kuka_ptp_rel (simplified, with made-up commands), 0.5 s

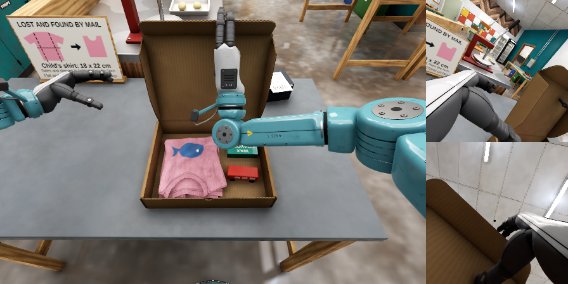R joints 80 12 -107 79 -61 -94 118, 628 -23 328, 99 0 14, -14 1 99, 88, tips 16 -7 122, 20 102 123, 4 89 125. L joints 85 68 -103 85 18 29 141, 573 281 221, 11 -96 -26, -99 -12 0, 96, tips 15 12 123, 21 -106 124, 4 -106 125. Torso joints 311. Base. Head 0 52. Camera 142 0 559, 62 0 -79, 0 -100 0

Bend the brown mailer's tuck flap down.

R: PTP_REL {A1 1.46, A2 3.28, A3 1.91, A4 10.59, A5 4.38, A6 0.54, A7 -6.88}
R: GRIP(53.9)
R: SET_thumb({thumb_x -0.4, thumb_y 31.8, thumb_z 4.1})
R: SET_index({index_x 0.0, index_y -18.6, index_z 2.2})
R: SET_middle({middle_x 0.0, middle_y -6.9, middle_z -1.0})
